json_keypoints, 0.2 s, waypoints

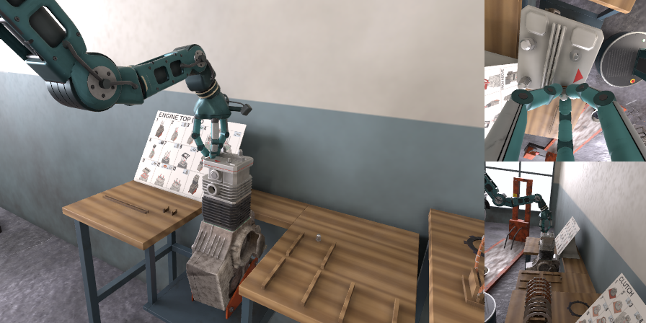R 585 -205 244, 0 -1 -100, -83 56 0, 9, tips 0 -14 153, 9 5 153, -12 7 153. Base. Camera -183 -418 485, 94 16 -32, 18 -98 4
{"arm": {"points": [585.1, -204.5, 363.8, 597.1, -213.3, 243.8, 573.0, -197.1, 243.7], "thumb": [0.0, -13.9, 153.3], "index": [9.4, 5.4, 153.0], "middle": [-11.9, 6.9, 153.2]}, "base": [0.0, 0.0, 0.000]}

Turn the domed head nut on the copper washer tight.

{"arm": {"points": [585.4, -204.1, 362.7, 592.3, -211.2, 242.7, 577.9, -197.4, 242.7], "thumb": [0.0, -0.3, 146.4], "index": [-4.0, -2.5, 144.1], "middle": [3.9, -2.0, 143.4]}, "base": [-0.2, 0.0, 0.000]}
